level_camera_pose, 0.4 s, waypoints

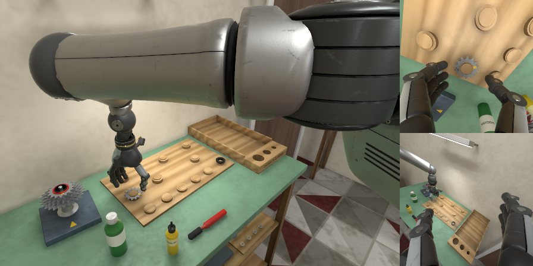R 352 66 750, -92 28 28, 19 -31 93, 126, tips 0 -75 145, 23 74 147, 0 74 147, -23 74 147. L -216 531 602, 0 100 -1, 92 0 -39, 71, tips 0 46 145, 23 -43 147, 0 -43 147, -23 -43 147. Base. Camera 603, 1 49 87, 100 -2 0
R588517437408528528519469593126t500500500i500500500m500500500r500500500 L446633400500600499592500461071t500500500i500500500m500500500r500500500 B500500500

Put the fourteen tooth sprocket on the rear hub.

L446643400500600500593501462072
